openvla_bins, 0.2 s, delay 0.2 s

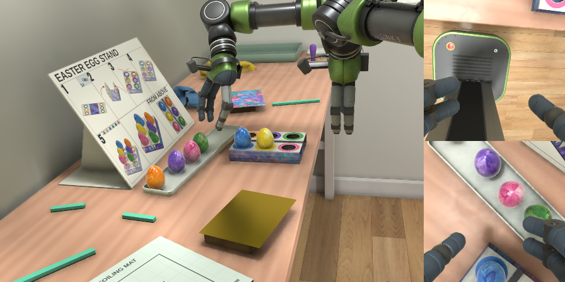R 2 -51 1074, -19 95 25, -41 -31 86, 56, tips 0 -37 146, 12 36 147, -12 35 146. L 260 -44 906, 13 86 49, 29 -50 81, 65, tips 0 41 141, 12 -40 142, -12 -41 142. Base. Camera 462, -9 -92 -37

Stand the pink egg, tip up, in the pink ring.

124 130 129 129 127 127 113 128 128 128 128 128 128 128 128 128 128 128 128 128 128 128 131 128 128 128 128 128 128 128 128 128 128 128 128
